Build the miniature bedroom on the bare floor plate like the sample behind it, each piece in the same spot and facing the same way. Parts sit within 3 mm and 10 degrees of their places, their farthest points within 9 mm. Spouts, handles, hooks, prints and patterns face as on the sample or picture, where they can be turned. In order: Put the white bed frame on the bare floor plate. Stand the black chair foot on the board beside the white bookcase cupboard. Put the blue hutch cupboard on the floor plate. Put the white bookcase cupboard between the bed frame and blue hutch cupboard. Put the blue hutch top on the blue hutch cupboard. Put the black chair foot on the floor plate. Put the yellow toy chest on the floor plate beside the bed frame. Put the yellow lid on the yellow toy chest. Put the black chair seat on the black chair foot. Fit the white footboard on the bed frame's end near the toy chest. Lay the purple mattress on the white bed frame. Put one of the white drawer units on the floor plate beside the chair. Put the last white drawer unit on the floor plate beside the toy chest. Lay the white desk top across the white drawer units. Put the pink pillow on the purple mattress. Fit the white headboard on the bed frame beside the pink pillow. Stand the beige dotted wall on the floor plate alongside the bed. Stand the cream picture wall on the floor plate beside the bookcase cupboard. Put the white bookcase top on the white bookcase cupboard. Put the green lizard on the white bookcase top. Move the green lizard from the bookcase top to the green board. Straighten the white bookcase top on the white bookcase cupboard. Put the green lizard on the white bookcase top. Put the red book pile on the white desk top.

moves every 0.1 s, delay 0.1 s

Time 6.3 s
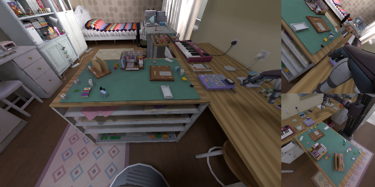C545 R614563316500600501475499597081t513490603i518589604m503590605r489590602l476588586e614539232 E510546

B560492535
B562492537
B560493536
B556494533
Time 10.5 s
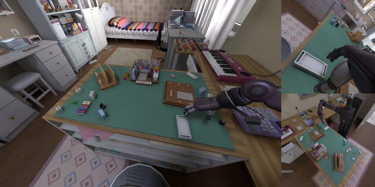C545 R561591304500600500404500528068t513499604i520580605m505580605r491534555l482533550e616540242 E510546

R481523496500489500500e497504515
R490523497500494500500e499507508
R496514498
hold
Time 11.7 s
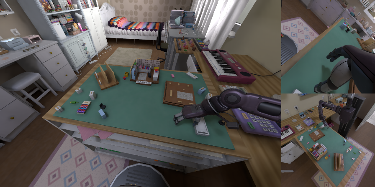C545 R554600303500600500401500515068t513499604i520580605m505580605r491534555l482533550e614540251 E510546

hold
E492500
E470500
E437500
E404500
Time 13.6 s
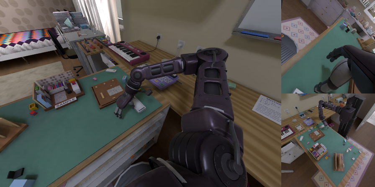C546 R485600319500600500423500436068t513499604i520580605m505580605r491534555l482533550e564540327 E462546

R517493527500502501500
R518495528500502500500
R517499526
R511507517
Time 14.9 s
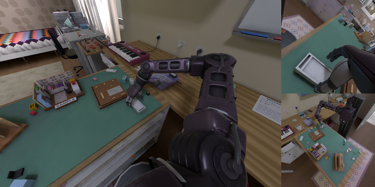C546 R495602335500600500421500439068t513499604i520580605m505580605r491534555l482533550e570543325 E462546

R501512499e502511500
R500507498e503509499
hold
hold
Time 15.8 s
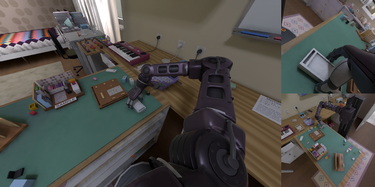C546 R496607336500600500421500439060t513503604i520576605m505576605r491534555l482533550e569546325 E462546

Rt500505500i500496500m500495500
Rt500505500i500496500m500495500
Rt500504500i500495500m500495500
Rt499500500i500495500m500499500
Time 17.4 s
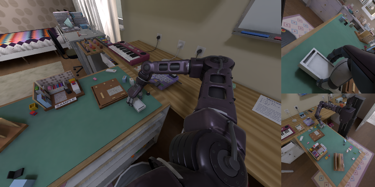C546 R496603336500600500421500439047t513509605i519569605m506569605r492534550l482533545e570545325 E462546

R493491500t500515498r500501498l500501498
R484483503500501500500
R471482507
R461486510500502500500
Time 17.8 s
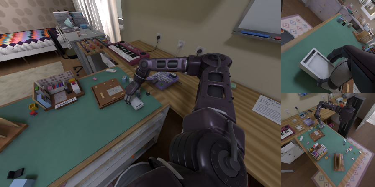C546 R491599337500600500420500439047t513509605i519569605m506569605r492534548l482534543e567544326 E462546

R455491512500502500500e460489515
R452493513500502500500r500501499l500501500e457491513
R451495513500502500500e454495511
R451496513500502500500e454499508
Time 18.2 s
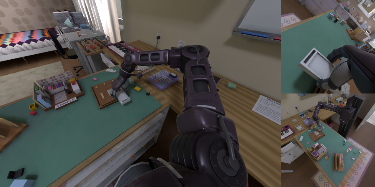C546 R472595343500600499419500441047t513509604i519569605m506569605r492535547l482535543e550539332 E462546

R452496513501502500500e454501505
R452498513501503501500e453504503
R454502512
R461508511501502500500
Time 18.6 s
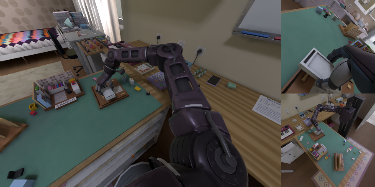C546 R451594349500600499417500444047t513509604i519569605m506569605r492535547l481535543e529539335 E462546

R475515507
R489519503
R498513500
hold
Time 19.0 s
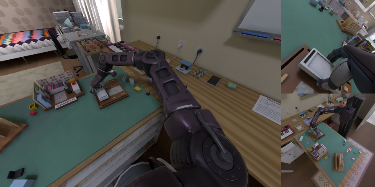C546 R442600352501600499416500445047t513509604i519569605m506569605r492535547l481535543e515544334 E462546

hold
R500500499
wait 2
R500502498501500501500
R501504497502501502500
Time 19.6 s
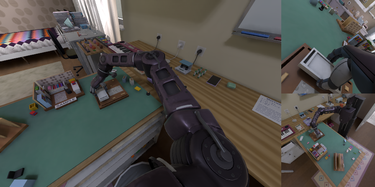C546 R442600352500600499416500445047t513509604i519569605m506569605r492535547l481535543e515545334 E462546

R501504497t502515498m499492498r500501500
R500503498
R499503498
R500502498
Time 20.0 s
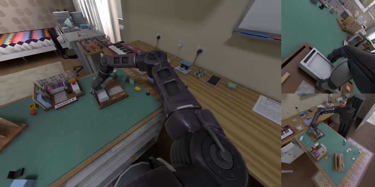C546 R442602352499600501416499446047t514509604i519569605m505568605r492536547l481535543e517545335 E462546

R500502499
R500502499
hold
Rt500515499i500494500m500493499
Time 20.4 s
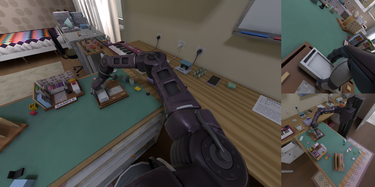C546 R442603352499600501416499446047t513509604i520569605m505568605r492536547l481535543e517546335 E462546

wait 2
R500502499t500526495i499489499m500488497
Rt502539489i499481497m500481495r500500501
Rt503542486i499479496m500479494
R500503498t503543485i499478495m499478493r499500500
R500505498m499478493
R501507498500499499500
R501508498i498479496r500500499
R501510498
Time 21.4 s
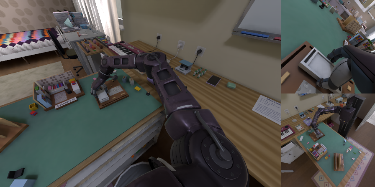C546 R442603352499600501416499446046t513510605i520568605m505568605r491536548l481535543e516546335 E462546

R501511498
R501511498
R501511498
Re501503500
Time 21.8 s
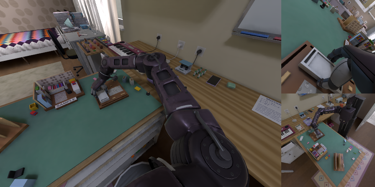C546 R442604352499600501416500446046t512510604i520568605m505568605r491536547l481535543e516547335 E462546

R501509498
hold
Rt503534491i499484497m500484496
R501506498t501512499i500494500m500494499
R501503498t500499500i500501500m500501500
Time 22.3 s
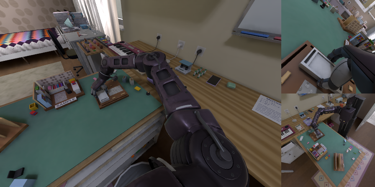C546 R442604352498600501416499446046t512509604i520568605m505568605r491536547l481535543e516546335 E462546

R501501498t500497500i500503500m500503500
Rt500496500i500505500m500505500
R500499499500499500500t501491499i500510500m500510500r500498502l501498502
R500498499t501494500i500507500m500511500r500497503l500499502
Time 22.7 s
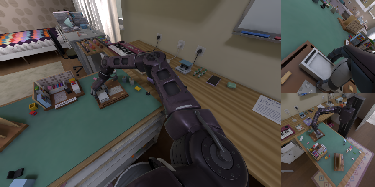C546 R442604352499600501416500446052t512506604i520571605m505571605r491536547l481535543e516546335 E462546

R500493498t501498500i500502500m500506500r500500504l500498505
R500489498i500498500m500498500r500500503l500499503
R500488498t500502500r500500502
R500490499r500500502l501500501
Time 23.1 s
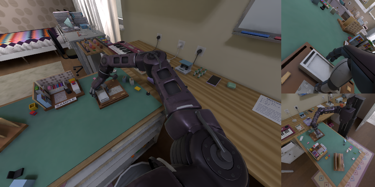C546 R443601352499600501417500445064t513501604i520577605m505579605r491535551l481533547e517544335 E462546

R500494499r500500502l501500501
Rt500501500m500499500l501500501
Rr500500502l500500501
Rl500500502
R501498498500501500500t500506500i500495500m500495500r500499502
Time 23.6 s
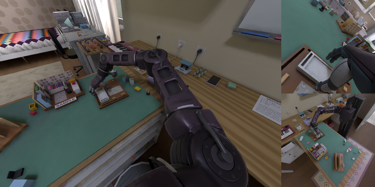C546 R443599352499600501417500445061t513503604i520576605m505576605r491534554l482533548e517543334 E462546

R507490499500503500500
R516483500500505500500t500506500i500495500m500495500r500500501
R531485502500509500500t500505500i500495500m500495500e538486502
R544490503500513500500t500501500i500499500m500499500e552487500
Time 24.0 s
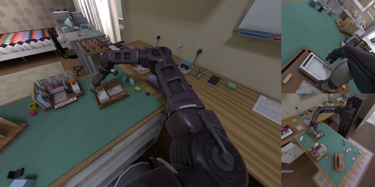C546 R446595352499600501414500448051t513508604i520571605m505571605r492533556l482533550e522541335 E462546

R552495503500515500500t500511499i499495499m500495499r500500499l500500499e560491496
R553499504499515499500t500502500i500498500m500498500r500500499l501500500
R553500504499515499500t500510499i500494499m500494499l500500499
R553501504500516499500t500497501i500500501m500500501r500500501l501500500
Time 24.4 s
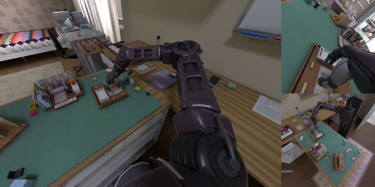C546 R469592354499600501405500470039t513515604i520567605m505567605r492534555l482533550e551536332 E462546

R553501503500516499500
R553500504499516500500l500500501
R553500504499515500500
R553502504500515499500
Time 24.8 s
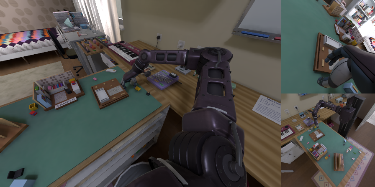C546 R489592356499600500400499491041t513513605i520567606m505567605r492534556l482533550e568540325 E462546

R549505503500514499500
R543509503500513499500
R529516501500509499500
R515520500500505499500
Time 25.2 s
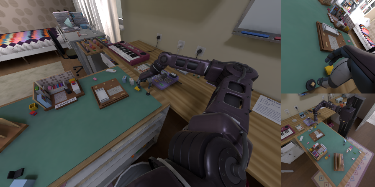C546 R511595358499600500401499512042t513512605i520567606m505567606r492534556l482533550e584549314 E462546

R505514499
hold
hold
hold
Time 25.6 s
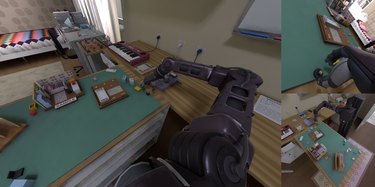C546 R515600359500600500401500516042t513512605i520567606m505567606r492534556l482533550e586551312 E462546

hold
R500508499500501500500
R500516499500502500500
R500519499500502500500
R499516498
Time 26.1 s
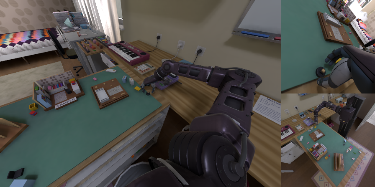C546 R515605359500600500402500518042t513512605i520567606m505567606r492534556l482533550e586551312 E462546

R499509498
hold
hold
Rt500506500i500495500m500495500
hold
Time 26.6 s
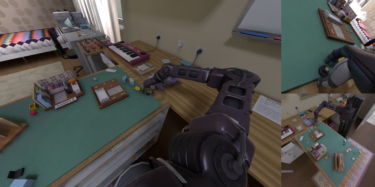C546 R515608359500600500402500519041t513512605i520566606m505566605r492534556l482533550e586552313 E462546

Rt500506500i500494500
Rt500506500i500493500m500495500
Rt500505499i500493499m500495500
Rt500506499i500492499m500495500
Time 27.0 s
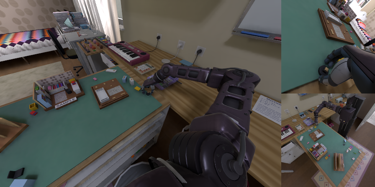C546 R514608359499600500402499519031t513519605i520565606m505561605r492534556l482533550e586552313 E462546

Ri500491499m500495500
Rm500495500
Rm500495500
Rt500499500i500493500m500499500
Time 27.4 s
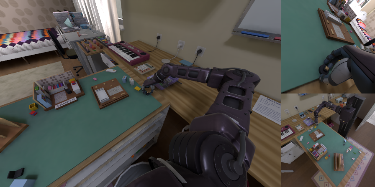C546 R515608359499600500402499519023t513522604i520560606m505555605r492534556l482533550e586552313 E462546

Ri500496500
Rt500505499i499498499m500497499r500500499l500500499
Rt501512497i499496498m500495498r500500497l501500498
Rt501514496i499493497m500493497
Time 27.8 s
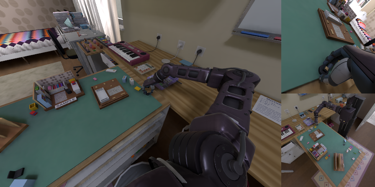C546 R515608359499600500402499519022t513521604i520557606m505554605r492534556l482533550e586552313 E462546

R501497498t501512497i499492498l501500498
R501490498i499492498r500500498l501500498
R500487498t501509498i499493499m500495498r500500498
R499492498t500507498i499495499m500497499r500500498l500500498
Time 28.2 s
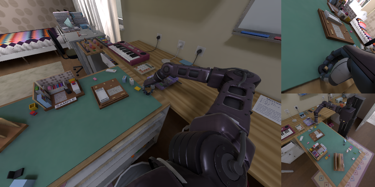C546 R515606359500600500402500519018t513524604i520556605m505553605r492534553l483533548e586552312 E462546

Rt500504499i500498500m500498500r500500498l500500498
Rt500503499i500498500m500498500r500500498l500500498
Rt499497503i501499502m500499502r500500504l500500504
Rt499497503i500499501m500499502r500500505
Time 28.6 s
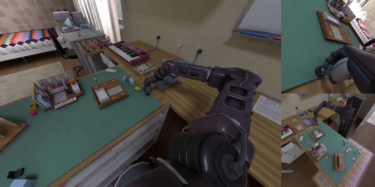C546 R515604359500600500402500519004t513533602i520550604m505548603r492534550l482533545e586551312 E462546

Rt499498502i500497500m500498501
Rt500504500i500494500m500496500
Rt500505500i500496500m500495500
R498494498500501500500t500505500i500495500m500496500
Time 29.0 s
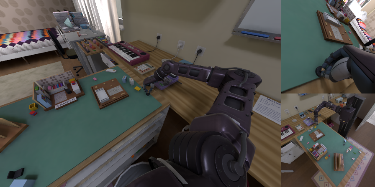C546 R515604359500600500402500519003t512531604i520547605m505546605r492534555l482533550e586551312 E462546

R495483499500503500500t501502499i499498499m500500499
R484477502500506500500t501508497i499495498m500497498r500500499l500500499
R469480506500511500500t501510496i499495498m500495498r500500497l500500498
R459486508500515500500t501510497i499495499
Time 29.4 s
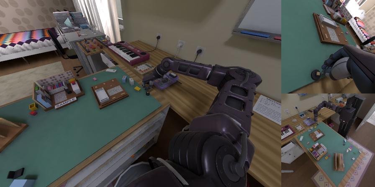C546 R512598360500600500403500523000t513535604i519543605m505543604r492534555l482533550e585550313 E462546

R471493505500511500500t501510496i499495498m500495498l501500498
R489498501t501511496i498494498r500500498l501500498
R499500499m499495497r500500498
Rr500500498l500500498
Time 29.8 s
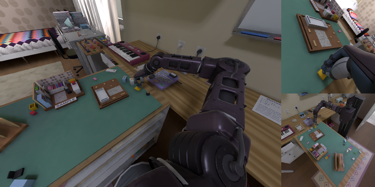C546 R501595362500600499407500537000t513537604i520542605m506542605r492533552l483533547e578546319 E462546

Rt500503499i500498499m500499499
R506500501t500499500i501501500m500503500
R514501506t500488501i502513502m500513502r500500502l500500501
R521501510t500479501i502519501m500521501r500500503l500500503
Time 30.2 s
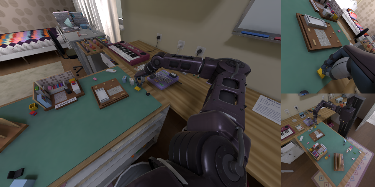C546 R502595363500600499407500537000t513536604i520544605m505544605r492533550l482533545e578546319 E462546

R525501511t500479500i500516500m500520500
R523501510501500500500i499513499l500499502
R519501508r500500502l500500501
R511500505t500497500l500500502
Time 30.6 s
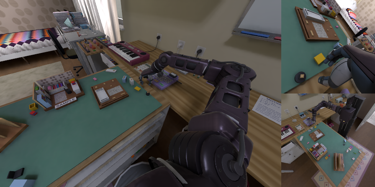C546 R512595368499600500407500537036t513515604i521563606m505565605r492533553l482532548e582548316 E462546

R505500501
hold
hold
R499500495500495500500t500499500i500501499m500501500
